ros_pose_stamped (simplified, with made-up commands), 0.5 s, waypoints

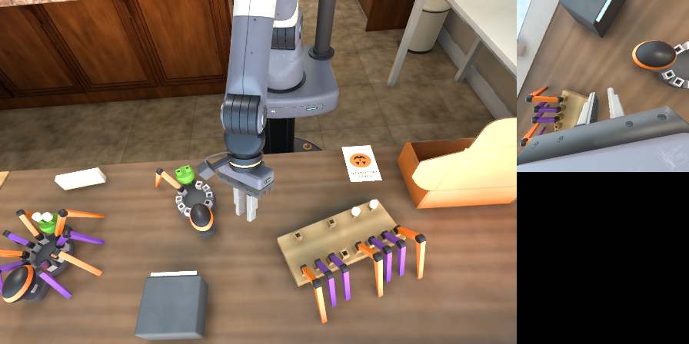R 567 -119 126, 36 -9 -93, -61 -77 -17, 21. Base. Camera 876 -65 687, -59 -3 -80, 4 100 -7
pose: {position: {x: 0.5668, y: -0.1193, z: 0.1258}, orientation: {x: -0.922, y: 0.337, z: -0.189, w: 0.021}}
gripper: {position: 0.0208}
base: {forward: 0.0000, left: 0.0000, turn_left: 0.000}

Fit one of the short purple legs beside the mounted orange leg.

pose: {position: {x: 0.6536, y: 0.0018, z: 0.1228}, orientation: {x: -0.979, y: -0.057, z: -0.195, w: 0.029}}
